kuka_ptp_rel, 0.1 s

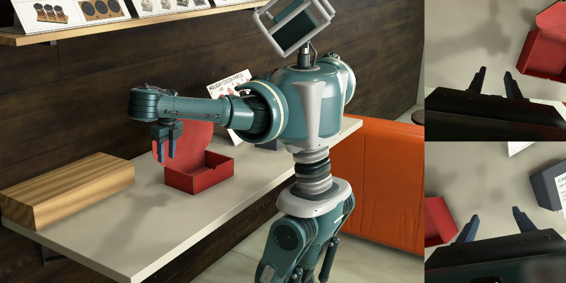R joints 91 64 -105 114 75 -71 56, 447 -289 128, 20 -1 -98, -6 -100 0, 73. L joints 110 58 -116 121 90 -74 61, 407 236 183, 10 -1 -100, 0 -100 1, 40. Torso joints 476. Base. Camera -780 1362 830, 62 -71 -34, -76 -65 -1

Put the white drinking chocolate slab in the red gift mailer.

R: PTP_REL {A1 0.08, A2 2.48, A3 -0.21, A4 -1.99, A5 1.07, A6 0.95, A7 -4.12}
L: PTP_REL {A1 -0.10, A2 -0.05, A3 -0.06, A4 0.01, A5 -0.12, A6 0.10, A7 0.09}
SET_torso({t1 1.2})
